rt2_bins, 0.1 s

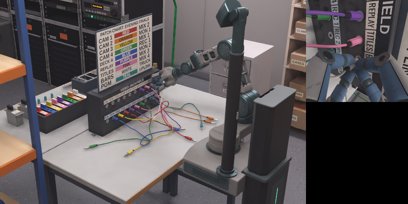R 623 -190 1026, 84 3 -54, 41 -69 59, 12, tips 0 -20 157, 10 0 153, 0 10 154, -18 0 157. Base. Camera -863 1605 2016, 58 -69 -43, -77 -64 0

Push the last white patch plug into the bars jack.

0 129 128 128 128 128 128 255 128 128 128 128 128 128 128 128 128 128 128 128 128 128 128
